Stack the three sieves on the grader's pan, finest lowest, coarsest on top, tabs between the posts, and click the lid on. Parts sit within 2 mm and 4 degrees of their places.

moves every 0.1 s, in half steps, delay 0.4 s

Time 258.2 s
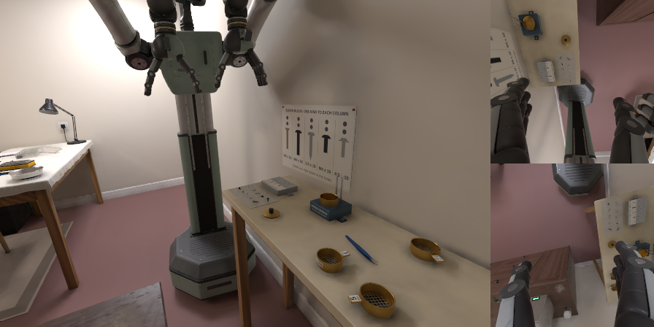C516 R444490431500600500596500528126t500425645i523574647m500574647r477574647e378398463 L495488441501600501404501472126t500576645i523426647m500426647r477426647e528398507

B502490515
B503487520
B504483525
B505479531
B505476537
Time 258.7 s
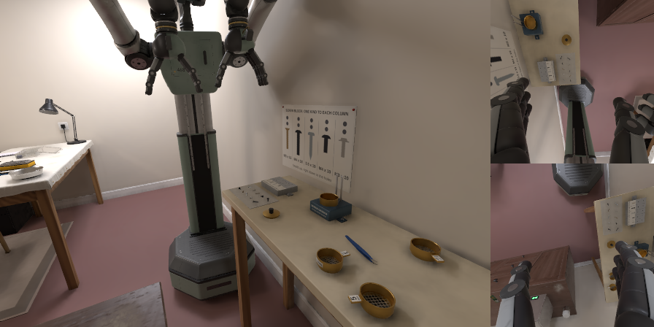C516 R445490430500600500595500531126t500425645i523574647m500574647r477574647e378398461 L496488442501600501405501470126t500576645i523426647m500426647r477426647e528398508

B506473541
B507469546
B508466551
B509464555
B510461559
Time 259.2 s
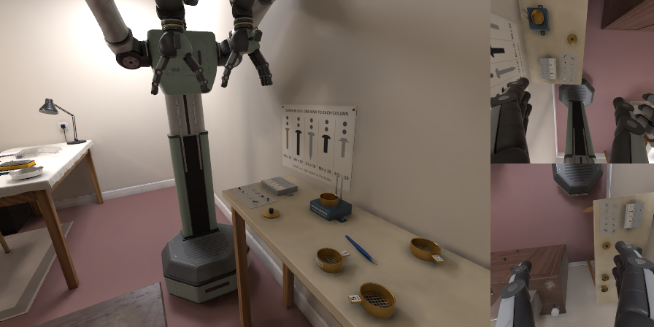C516 R452490427500600500591500542126t500425645i523574647m500574647r477574647e382398450 L501488445500600501409501459126t500576645i523426647m500426647r477426647e524398515

B511458564
L498498501 B511456567
B512453570
B512452573
B513450576
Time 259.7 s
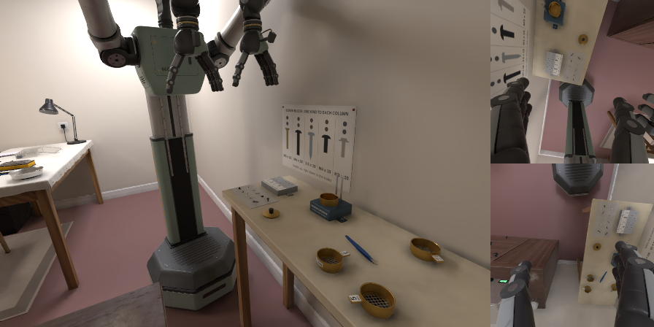C516 R464490424500600500580500560126t500425645i523574647m500574647r477574647e391398431 L508488452500600501420501440126t500576645i523426647m500426647r477426647e516398525

B513448579
B514447580
B515446582
B515444585
B515444585
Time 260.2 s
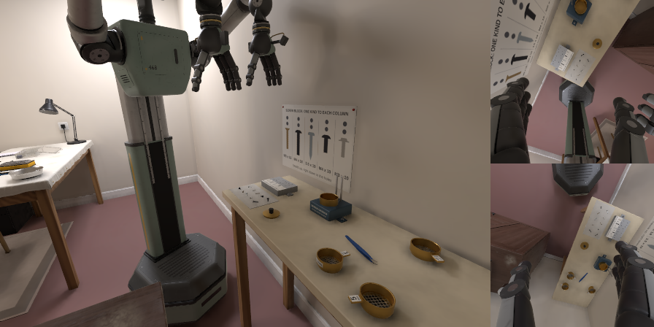C516 R481490424500600500559500580126t500425645i523574647m500574647r477574647e409398410 L515488463500600501440501420126t500576645i523426647m500426647r477426647e502398535

B516444586
B515444585
B515444586
B515443587
B516444586
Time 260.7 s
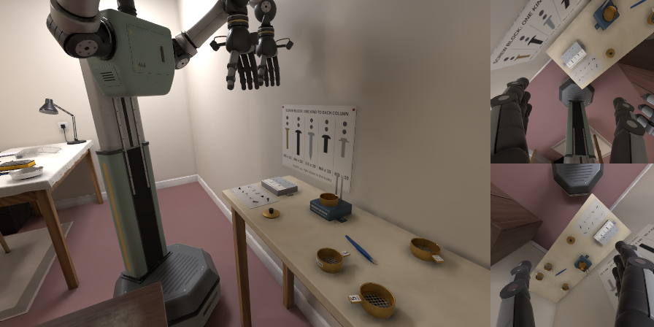C516 R499490429500600500531500595126t500425645i523574647m500574647r477574647e435398394 L519488477500600501468501405126t500576645i523426647m500426647r477426647e484398542

B515446582
B514447581
B513448579
B514448579
B513451574
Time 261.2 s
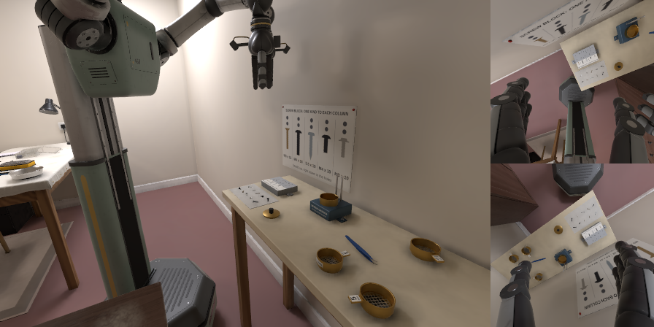C516 R515490440500600500499500600126t500425645i523574647m500574647r477574647e465398386 L519488492499600501500501400126t500576645i523426647m500426647r477426647e465398542

B512453572
B511456567
B511457566
B510459562
B509462557
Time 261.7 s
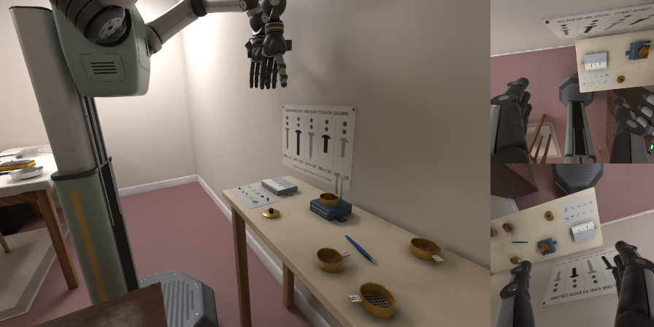C516 R525490453499600500471500596126t500425645i523574647m500574647r477574647e493398388 L514488505499600501528501404126t500576645i523426647m500426647r477426647e448398538

B508465552
B508468548
B507472543
B506475538
B504479532
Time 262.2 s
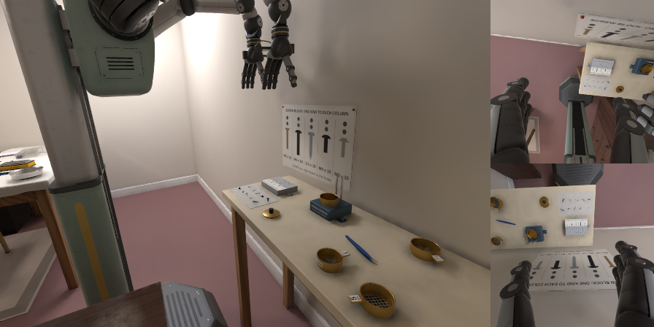C516 R530490466500600500450500587126t500425645i523574647m500574647r477574647e513398395 L508488513499600500549501413126t500576645i523426647m500426647r477426647e436398531

B504482527
B503485522
B502489515
B501493510
hold
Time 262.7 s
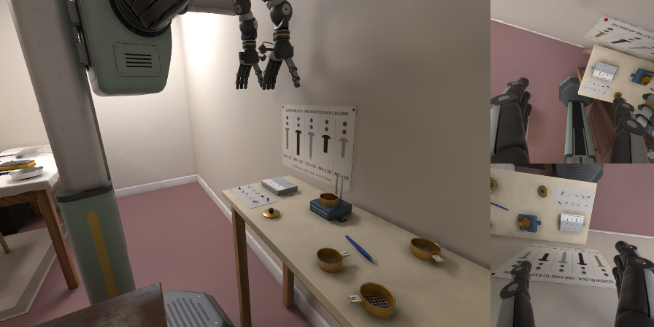C516 R532490474500600500439500579126t500425645i523574647m500574647r477574647e525398401 L504488518499600500561501421126t500576645i523426647m500426647r477426647e430398525

hold
hold
hold
hold
hold
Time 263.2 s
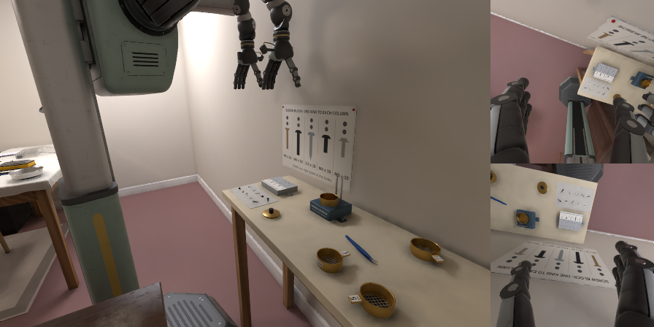C516 R532490476500600500436500577126t500425645i523574647m500574647r477574647e528398403 L503488519499600500563501423126t500576645i523426647m500426647r477426647e429398524

R501500490500502500500t500502500i500498500m500498500r500498500
R504504479500508500500t500506500i500494500m500494500r500494500
R513518454500518500500t500509500i500491500m500491500r500491500
R520534426500530500500t500510500i500490500m500490500r500490500
R530552403500538500500t500510500i500490500m500490500r500490500
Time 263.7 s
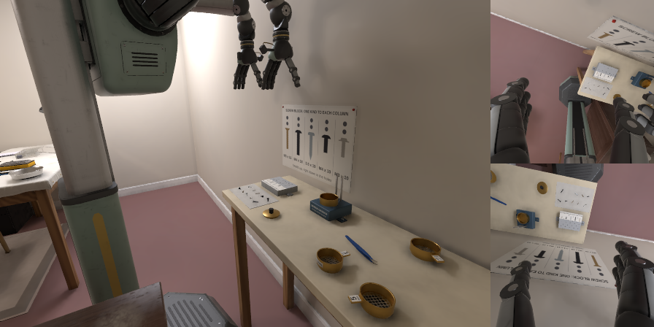C516 R532490476500600500437500577126t500425645i523573647m500573647r477573647e528398402 L502488519499600500563501423126t500576645i523426647m500426647r477426647e429398524

R536564390500544500500t500508500i500496500m500496500r500496500e542540412
R539572386500546500500t500505499i500496499m500496499r500496499e536542409
R539570391500546500500t500496500i500499500m500499500r500499500e530548412
R541572390500546500500t500501501i500496500m500496500r500496500e525552410
R541574390500546500500t500499499i500499500m500499500r500499500e517554408
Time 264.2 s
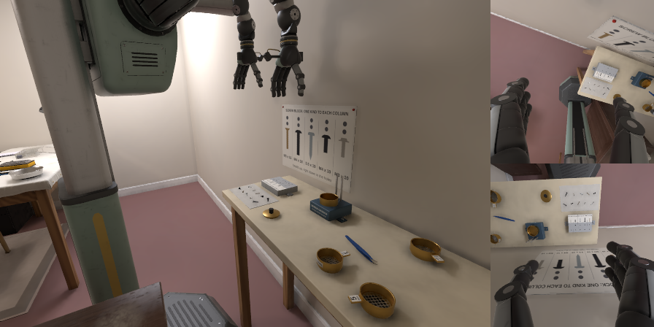C516 R539501455500600500462500592103t500439646i523559647m500559647r477559647e537405384 L502488519499600500563501423126t500576645i523426647m500426647r477426647e429398524

R543572393499546498500t500502499i500501500m500501500r500501500e512562411
R546574391499546498500t500506500i500498500m500498500r500498500e506574409
R548570395499546498500t500501500i500501500m500501500r500501500e498570416
R548572395500546500500t500503500i500499500m500499500r500499500e490572418
R548572395500546500500t500500499i500501500m500501500r500501500e483568422
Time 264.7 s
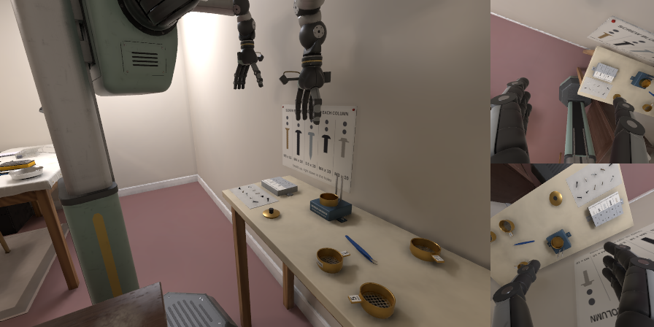C516 R551521425499600500505500600100t500439645i523557647m500557647r477557647e543419358 L502488519499600500563501423126t500576645i523426647m500426647r477426647e429398524

R549570396499544498500e481562437
R551570400499544498500t500499500e479558443
R554570400499546498500t500499500e482550455
R556572397499546498500e482544469
R557570399499546498500e490534483
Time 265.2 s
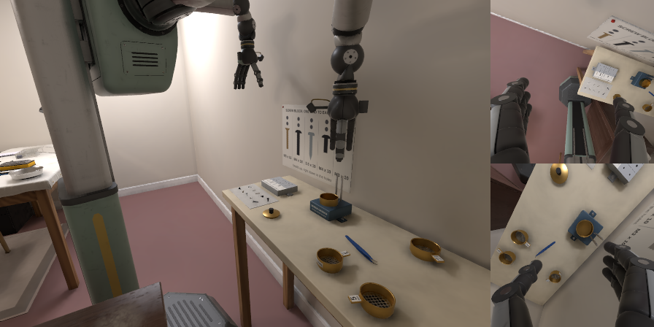C516 R565542396499600500546500589097t500442645i523557647m500557647r477557647e539438335 L503488519499600500563501423126t500576645i523426647m500426647r477426647e429398524

R558570400499546498500e495522496
R555568411501542497500
R545562429501532497500
R530552451501522497500
R513532479501512497500
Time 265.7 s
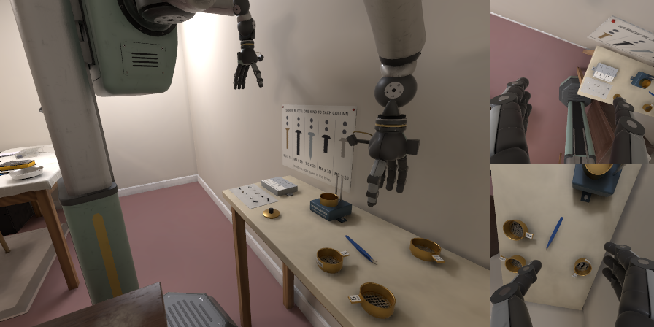C516 R580562369499600500579501561098t500441645i523557647m500557647r477557647e535449327 L503488519499600500563501423126t500576645i523426647m500426647r477426647e429398524

R503514494
R498502501
R496498500500500500500
hold
R498498501
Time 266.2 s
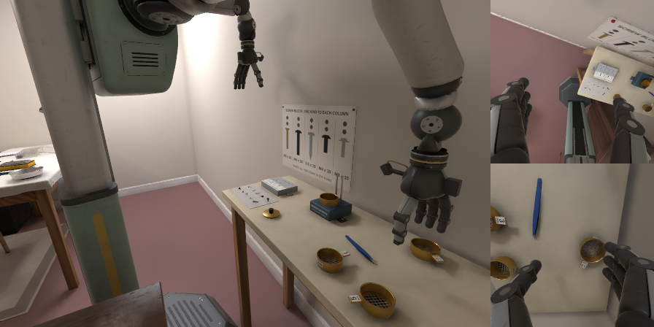C516 R588574357500600500589500545098t500441645i523557647m500557647r477557647e536453330 L503488519499600500563501423126t500576645i523426647m500426647r477426647e429398524

Rt500502500i500499500m500499500r500499500
R493494499500508500500t500503500
R489490497500518500500t500508501i500497500m500497500r500497500
R497494499499540498500t500501500i500500499m500500499r500500499
R508502507499558498500t500504500i500497500m500497500r500497500
R530512517500558500500t500497500i500501500m500501500r500501500
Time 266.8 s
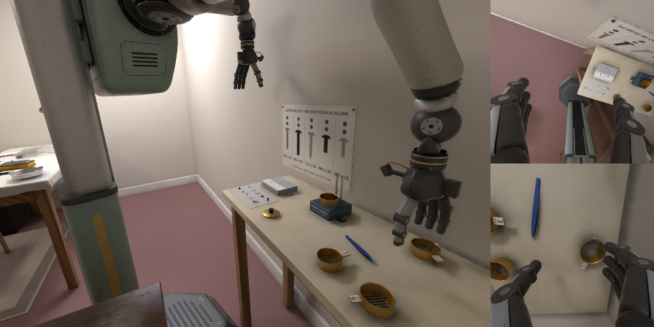C516 R588574357500600500589500545097t500442645i523557647m500557647r477557647e536453330 L503488519499600500563501423126t500576645i523426647m500426647r477426647e429398524

R543516524500548500500i500500501m500500501r500500501
R531512519500528500500i500501500m500501500r500501500
R514506508500512500500
hold
hold
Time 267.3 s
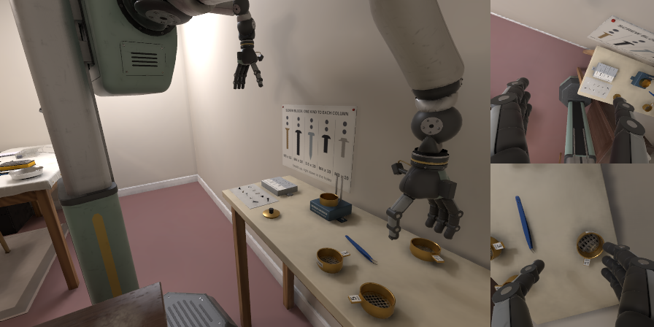C516 R592575359500600500600500504092t500445645i523555647m500555647r477555647e539457336 L502488519499600500563501423126t500576645i523426647m500426647r477426647e429398524

hold
hold
hold
hold
R496496500
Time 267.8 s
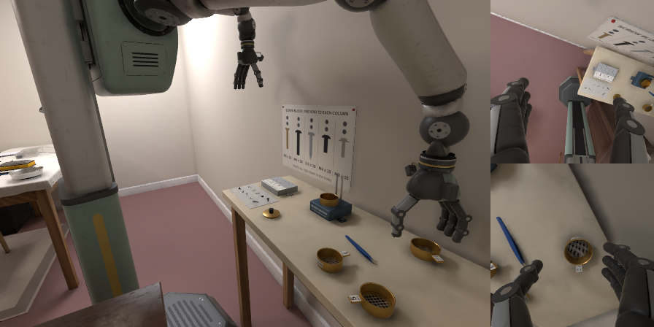C516 R595577361500600500600500495095t500443645i523556647m500556647r477556647e540458338 L502488519499600500563501423126t500576645i523426647m500426647r477426647e429398524

R494494501
hold
hold
hold
R497506499
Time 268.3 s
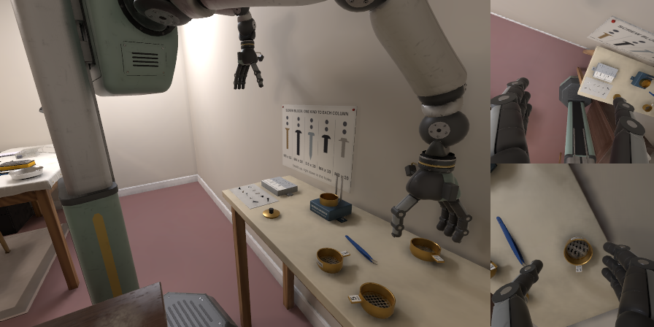C516 R595577361500600500600500495095t500443645i523556647m500556647r477556647e540458338 L503488519499600500563501423126t500576645i523426647m500426647r477426647e429398524

R497516499
R498524501
R500528500499502498500
R497530499e504516523
R498526501e505512525
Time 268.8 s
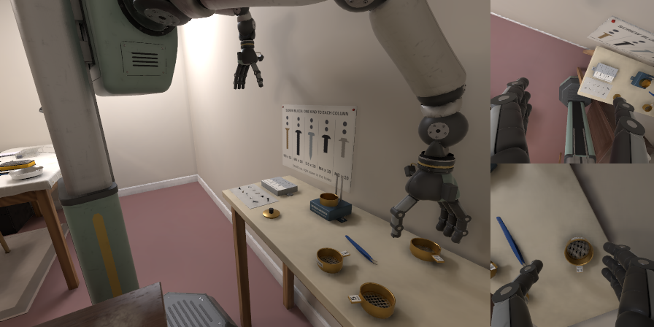C516 R595579361499600500600501495095t500443645i523556647m500556647r477556647e540459339 L503488519499600500563501423126t500576645i523426647m500426647r477426647e429398524

R498514501e503512517
hold
hold
hold
hold
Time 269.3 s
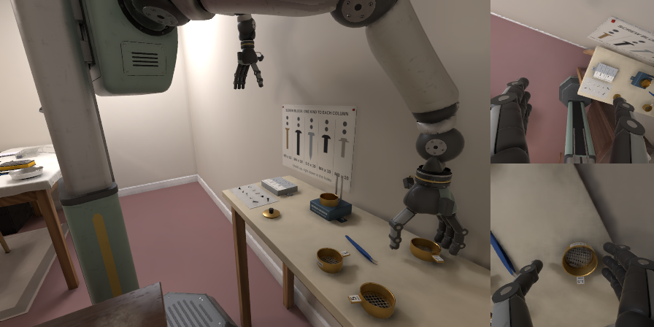C516 R595586361500600500600500494095t500443645i523556647m500556647r477556647e541463343 L503488519499600500563501423126t500576645i523426647m500426647r477426647e429398524

R497502502t500502500i500498500m500498500r500498500
R497506502t500505500i500495500m500495500r500495500
R498504501i500495500m500495500r500495500
R497500499i500495500m500495500r500495500
Ri500495500m500495500r500495500
Rt500502500i500495500m500495500r500495500
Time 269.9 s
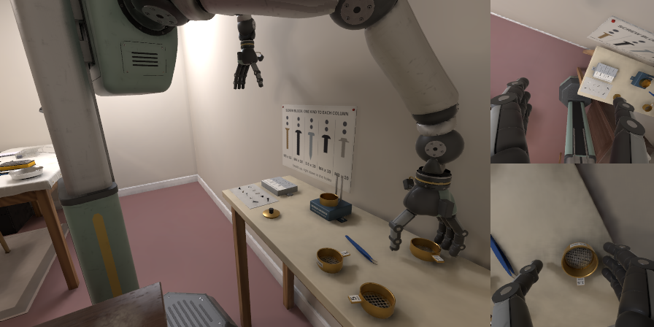C516 R595587361500600500600500494093t500444645i523555647m500555647r477555647e541464343 L503488519499600500563501423126t500576645i523426647m500426647r477426647e429398524

Rt500502500i500495500m500495500r500495500
Rt500503499i500495500m500495500r500495500
Rt500504500i500495500m500495500r500495500
Rt500504500i500495500m500495500r500495500
Rt500504500i500495500m500495500r500495500
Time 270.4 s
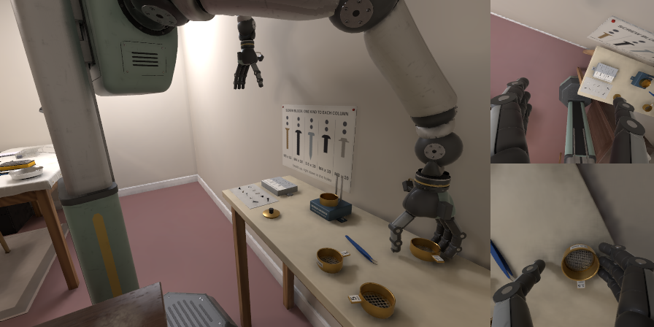C516 R595588361500600500600500494082t500448645i523547646m500547646r477547646e541464344 L503488519499600500563501423126t500576645i523426647m500426647r477426647e429398524

Rt500504500i500495500m500495500r500495500
Rt500504500i500495500m500495500r500495500
Rt500504500i500495500m500495500r500495500
Rt500505500i500495500m500495500r500495500
Rt500505500i500495500m500495500r500495500
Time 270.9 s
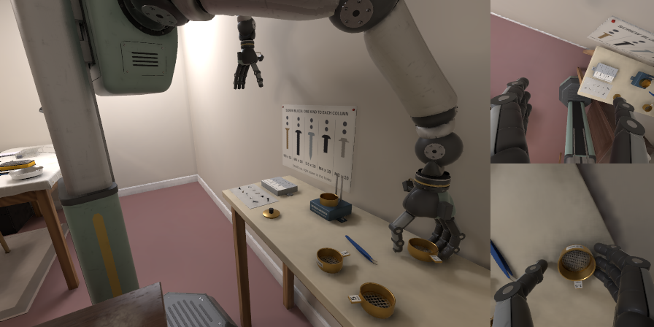C516 R595588361500600500600500494071t500453645i523540646m500541647r477540646e541464344 L503488519499600500563501423126t500576645i523426647m500426647r477426647e429398524

Rt500505500i500495500m500495500r500495500
Rt500505500i500495500m500495500r500495500
Rt500505500i500495500m500495500r500495500
Rt500505500i500495500m500499500r500495500
Rt500500499i500495500r500495500
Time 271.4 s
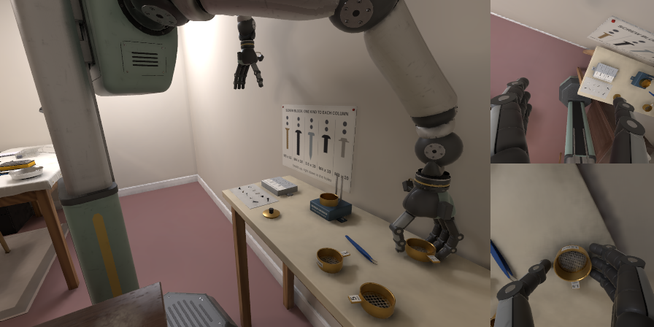C516 R595588361500600500600500494059t500458645i523533647m500535647r477533647e541464344 L503488519499600500563501423126t500576645i523426647m500426647r477426647e429398524

Rt500499500i500495500r500495500
Ri500495500r500495500
Ri500495500r500500499
Ri500495500r500501500
Ri500495500
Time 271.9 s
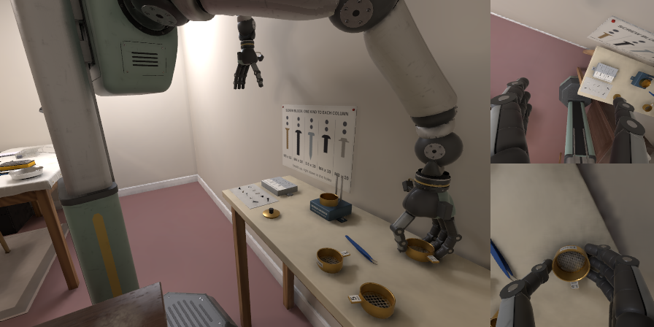C516 R595588361500600500600500494054t500461645i523526647m500533647r477526647e541464344 L503488519499600500563501423126t500576645i523426647m500426647r477426647e429398524

R497496499t500504500i500499500m500498500r500498500
R497492499t500510499i500497499m500495499r500495499
R496484500502498499500t500515498i500495498m500493499r500492499
R491464505502494499500t500514497r500493498
R484442512500486500500t500514497i500492497m500492498r500491498
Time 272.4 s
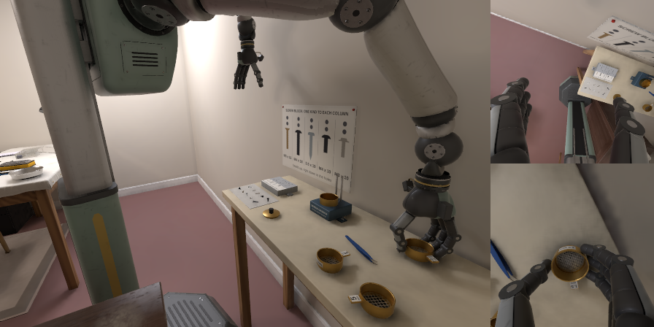C516 R595587361500600500600500494055t500460645i523521647m500533647r477526647e541464344 L503488519499600500563501423126t500576645i523426647m500426647r477426647e429398524

R467424530500464500500i500492498
R447416548500442500500m500491499
R432414566498426501500m500492499e491454473
R428416575499416503500e494462485
R430418583499408503500e499466498
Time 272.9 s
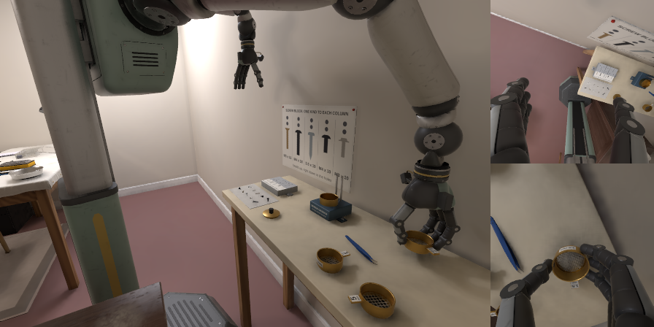C516 R593579363500600500600500503051t500463645i523521646m500531647r477524647e539456336 L503488519499600500563501423126t500576645i523426647m500426647r477426647e429398524

R434428583498408501500
R439446587500408500500
R445468589501408502500
R448484591499408503500e529488564
R455494592498412501500e532484574
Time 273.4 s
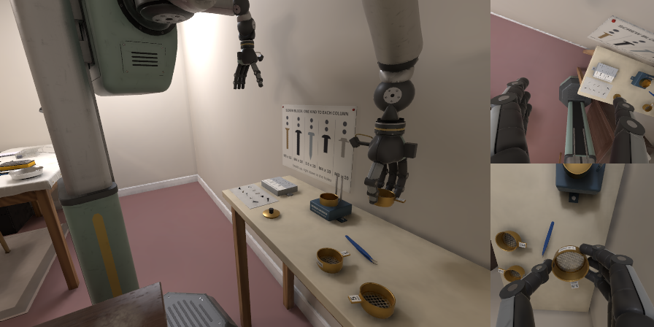C516 R576556382501600500571499571051t500462645i523520647m500531647r477524647e537446331 L502488519499600500563501423126t500576645i523426647m500426647r477426647e429398524

R462498583500422500500e526488575
R470504572500432500500e522494571
R481520548500454500500e515504556
R490534524501478502500
R495534507
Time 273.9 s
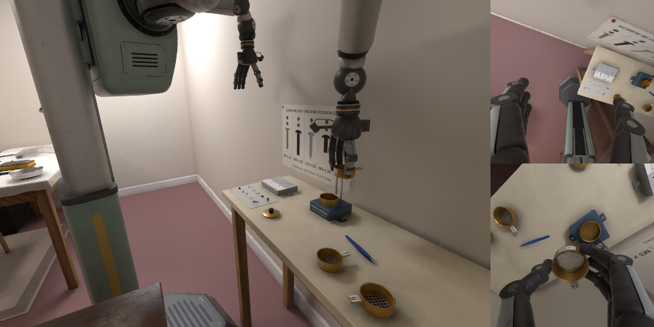C516 R563551406500600500494500600051t500462645i523520647m500531647r477524647e544443346 L503488519499600500563501423126t500576645i523426647m500426647r477426647e429398524

R497524502502498499500
R497510499
hold
hold
hold
